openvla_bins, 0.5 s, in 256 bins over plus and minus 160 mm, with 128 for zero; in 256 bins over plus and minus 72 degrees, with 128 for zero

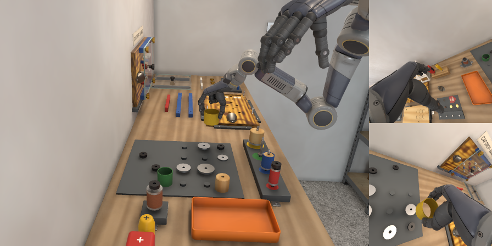R 100 -35 1137, -4 91 41, -84 -25 47, 50, tips 15 13 124, 24 78 125, 6 79 125, -10 42 56, -22 42 51. L 189 -104 529, -3 91 41, 97 -7 23, 96, tips 15 12 123, 21 -106 124, 4 -106 125, -13 -107 122, -28 -104 102. Base. Camera 574, 4 -91 -41

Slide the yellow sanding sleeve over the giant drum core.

219 131 131 128 143 135 94 128 128 128 128 128 128 128 128 128 128 128 128 128 128 128 128 128 128 128 128 128 255 128 128 128 128 128 128 128 128 128 128 128 128 128 128 128 128 128 128
